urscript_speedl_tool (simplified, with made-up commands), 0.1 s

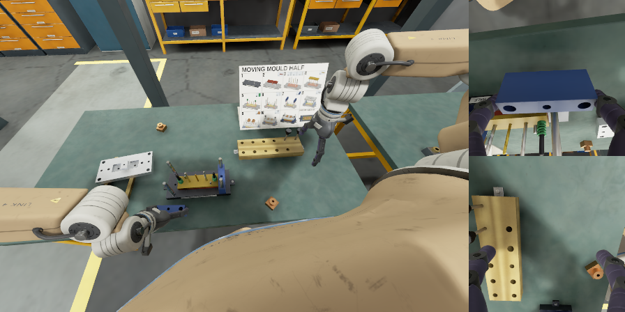R 268 459 349, 0 100 0, 8 0 -100, 123, tips 0 -70 146, 0 69 147. L -229 564 150, 0 89 45, -100 0 0, 103, tips 0 60 147, 0 -60 147. Base. Head -24 56. Camera 631, 0 83 56, 100 0 0

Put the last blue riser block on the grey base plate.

right: speedl(in_tool([0.000, 0.000, 0.000, 0.00, 0.00, 0.00]), a=5)
right: rq_move(7)
right: set_thumb([0.000, 0.000, 0.000])
right: set_index([0.000, 0.000, 0.000])
left: speedl(in_tool([-0.025, -0.001, -0.049, 0.00, 0.00, 0.00]), a=5)
left: rq_move(77)
left: set_thumb([0.000, 0.000, 0.000])
left: set_index([0.000, 0.000, 0.000])
set_base([0.000, 0.000, 0.00])
set_head([0.00, 0.00])
